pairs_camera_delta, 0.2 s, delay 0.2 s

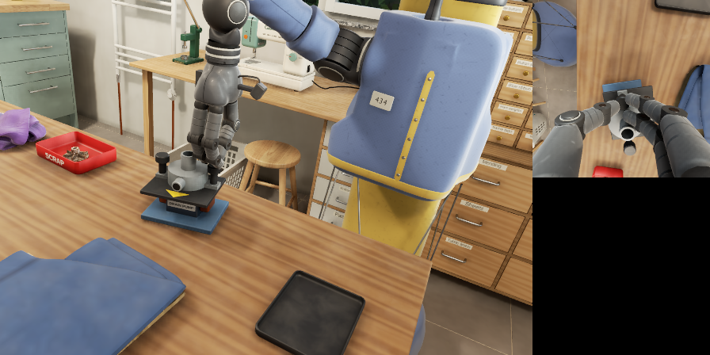R -97 -46 786, -12 87 47, -42 39 -82, 6, tips 0 -14 176, 15 16 178, -15 13 177. Camera 1285, 11 -88 -46

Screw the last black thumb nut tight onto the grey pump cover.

position x=-3 y=-2 z=+0 rotation rx=+4.9 ry=-37.3 rz=-20.5 grip=+2 thumb thumb_x=+0 thumb_y=-2 thumb_z=+0 index index_x=+0 index_y=-1 index_z=+0 middle middle_x=+0 middle_y=+2 middle_z=+1
